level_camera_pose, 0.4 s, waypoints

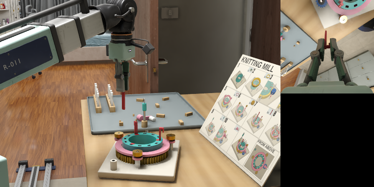R -57 284 1222, 0 100 0, -47 0 -88, 12. Base. Camera 479, 0 24 97, 100 1 0
R486571555500600500453500412012 B500500500

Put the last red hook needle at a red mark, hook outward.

R491573523499600500439500421000
